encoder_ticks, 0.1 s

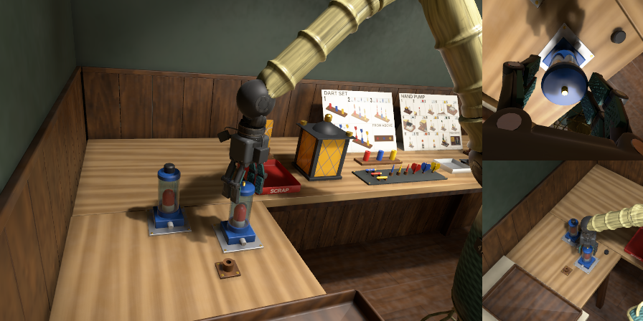R joints 148 8 16 108 -23 -44 65, 704 -140 148, 0 0 -100, -63 -78 -1, 71. Torso joints 518. Camera 683 576 550, 4 -91 -41, -99 -10 11
3727,2142,2232,3282,1791,1553,2792,71,518

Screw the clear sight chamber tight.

3704,2209,2292,3282,1674,1518,2570,72,518
